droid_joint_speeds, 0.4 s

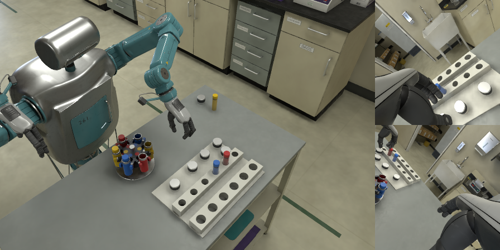R joints 144 77 -59 132 115 -115 60, 299 -314 322, 0 0 -100, 100 -1 0, 96, tips 15 -12 123, 21 106 124, 4 106 125. L joints 141 22 -113 99 88 -67 76, 569 71 197, -1 0 -100, -100 1 1, 34, tips 15 -22 124, 21 -71 125, 4 -71 125. Torso joints 209. Base. Camera 1035 -568 1016, -40 59 -70, 83 56 1

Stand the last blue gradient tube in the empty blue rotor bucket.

[0.00, 0.00, 0.00, 0.00, 0.00, 0.00, 0.00, 0.00, 0.000, 0.000, 0.000, 0.000, 0.000, 0.000, 0.000, 0.000, 0.000, -0.41, -0.19, -0.10, -0.78, -0.07, 0.27, -0.46, 0.64, 0.000, 0.000, 0.000, 0.000, 0.000, 0.000, 0.000, 0.000, 0.000, 0.001, 0.000, 0.000, 0.000]
